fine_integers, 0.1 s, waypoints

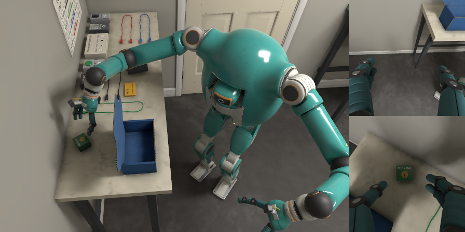R 616 -374 116, 43 -10 -90, -21 -98 1, 83, tips 0 -51 146, 12 48 147, -12 48 147. L 538 347 125, 47 -57 -67, -77 -63 -1, 126, tips 0 75 145, 12 -74 147, -12 -74 147. Base. Camera 916 350 1047, -48 -39 -78, -64 77 1
61551,-37417,11646,29900,-3141,6863,8263,0,-5144,14583,1151,4828,14675,-1152,4829,14677,53841,34745,12497,23492,-11141,10391,12610,0,7512,14545,1151,-7406,14655,-1152,-7404,14656,0,0,0

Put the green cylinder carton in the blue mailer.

61815,-37173,11629,29889,-3167,6847,7343,0,-4848,14633,1151,4328,14669,-1152,4419,14674,53861,34710,12569,23419,-11199,10560,12610,0,7515,14543,1152,-7411,14652,-1151,-7410,14652,-10,-10,-2
